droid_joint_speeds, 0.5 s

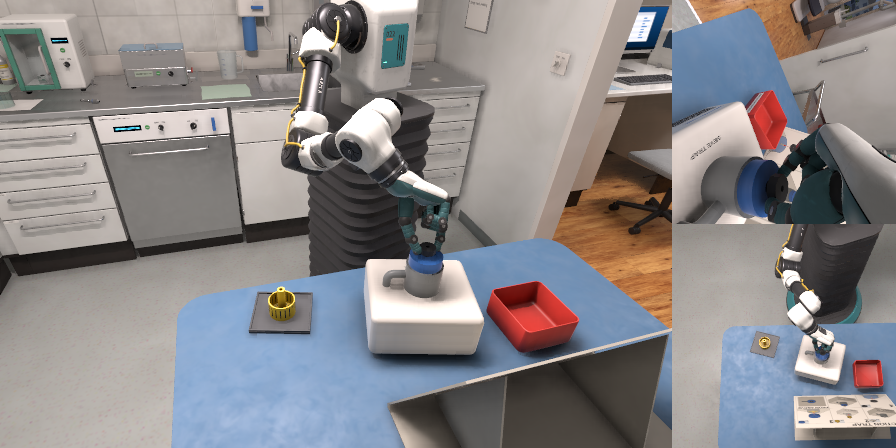R joints 30 30 98 55 -85 -71, 573 -328 192, 49 -17 -85, 31 95 -1, 13, tips 16 28 124, 16 65 125, 6 45 63, -10 43 56, -22 42 51. Torso joints 452. Base. Camera 969 -798 623, -69 47 -55, 55 83 2

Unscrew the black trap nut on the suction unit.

[0.38, 0.01, -0.61, 0.45, -0.51, -0.93, 1.00, 0.000, 0.000, 0.000, 0.000, 0.000, 0.000, 0.000, 0.000, 0.000, 0.000, 0.000, 0.000, 0.000, 0.000, 0.000, 0.000, 0.000, 0.000, 0.000]
